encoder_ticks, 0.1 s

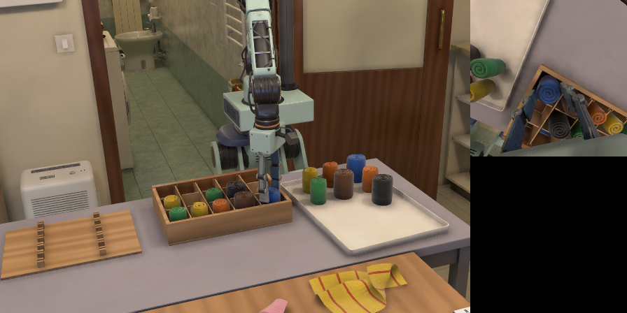R joints 20 41 5 87 -3 52 -60, 564 -165 87, 0 1 -100, 71 -71 0, 59. Torso joints 373. Base. Camera 1948 -633 801, -89 24 -39, 28 96 -5
2281,2516,2100,3040,2009,2637,1367,59,373,0,0,2048

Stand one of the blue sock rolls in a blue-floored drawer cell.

2281,2516,2100,3040,2009,2638,1367,67,373,0,0,2048
